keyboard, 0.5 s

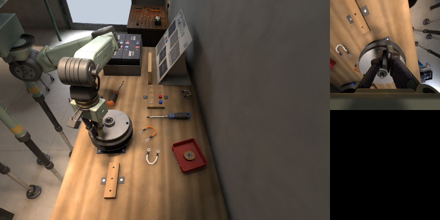R -197 517 368, -1 100 0, -94 0 33, 8. Camera 636, 5 73 68, 100 -7 0

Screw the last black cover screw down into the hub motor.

> d3 s5 e64 x2
